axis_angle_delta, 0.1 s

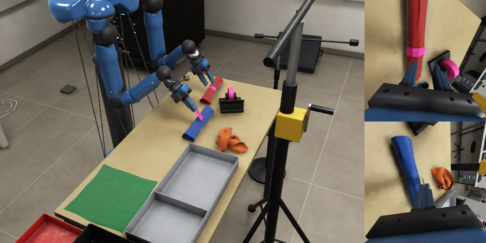R 494 -147 105, 69 0 -73, 73 0 69, 1. L 449 130 89, 53 0 -85, 85 0 53, 40. Base. Camera 1190 -1476 1165, -40 69 -60, 89 46 -6

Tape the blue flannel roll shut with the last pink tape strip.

right position: -0.4 0.0 -0.5; rotation: 0.04 -1.00 0.00 1.5; gripper: 0.0
left position: 0.0 0.0 0.0
base: 0.0 0.0 0.0
